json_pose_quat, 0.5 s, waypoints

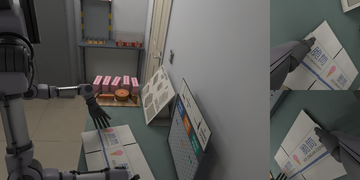R 385 -279 950, 6 98 -18, 35 -19 -92, 32, tips 56 104 74, 30 143 97, 5 159 95, -21 148 93, -44 120 88. L 394 80 948, 8 -97 -25, -37 -26 89, 35, tips 56 -104 74, 30 -143 97, 5 -165 85, -21 -155 83, -44 -120 88. Base. Camera 161 -854 1803, 34 77 -53, 93 -36 8
{"right": {"position": [0.385, -0.279, 0.950], "rotation": [0.626, -0.759, -0.118, -0.136], "gripper": 0.032, "thumb": [0.056, 0.104, 0.074], "index": [0.030, 0.143, 0.097], "middle": [0.005, 0.159, 0.095], "ring": [-0.021, 0.148, 0.093], "little": [-0.044, 0.120, 0.088]}, "left": {"position": [0.394, 0.080, 0.948], "rotation": [0.595, 0.780, -0.124, 0.148], "gripper": 0.035, "thumb": [0.056, -0.104, 0.074], "index": [0.030, -0.143, 0.097], "middle": [0.005, -0.165, 0.085], "ring": [-0.021, -0.155, 0.083], "little": [-0.044, -0.120, 0.088]}, "base": [0.000, 0.000, 0.000]}

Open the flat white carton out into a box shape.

{"right": {"position": [0.380, -0.258, 0.976], "rotation": [0.644, -0.745, -0.113, -0.132], "gripper": 0.021, "index": [0.030, 0.144, 0.096], "middle": [0.005, 0.155, 0.101], "ring": [-0.020, 0.141, 0.101], "little": [-0.044, 0.122, 0.086]}, "left": {"position": [0.384, 0.049, 0.938], "rotation": [0.646, 0.743, -0.114, 0.132], "gripper": 0.022, "thumb": [0.056, -0.105, 0.074], "middle": [0.005, -0.152, 0.103], "ring": [-0.020, -0.142, 0.101], "little": [-0.044, -0.122, 0.086]}}
